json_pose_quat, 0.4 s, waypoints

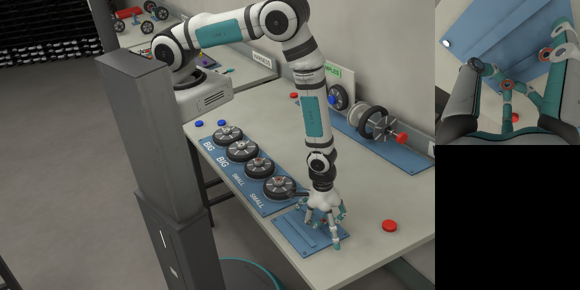R 219 -396 35, 0 0 -100, 97 -23 0, 22, tips 0 -18 133, 101 -33 138, 11 15 133, -11 15 133, -102 -33 138. Base. Camera -506 -1010 957, 46 72 -53, 77 -61 -17
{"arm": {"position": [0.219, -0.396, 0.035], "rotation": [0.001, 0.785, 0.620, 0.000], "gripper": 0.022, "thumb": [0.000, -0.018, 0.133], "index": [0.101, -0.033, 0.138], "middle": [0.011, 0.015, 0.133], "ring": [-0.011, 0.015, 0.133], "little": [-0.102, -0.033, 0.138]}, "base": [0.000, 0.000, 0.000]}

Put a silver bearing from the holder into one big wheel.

{"arm": {"position": [0.235, -0.328, 0.077], "gripper": 0.007, "thumb": [0.000, -0.016, 0.131], "index": [0.094, -0.030, 0.142], "middle": [0.009, 0.012, 0.131], "ring": [-0.010, 0.013, 0.131], "little": [-0.096, -0.031, 0.142]}}
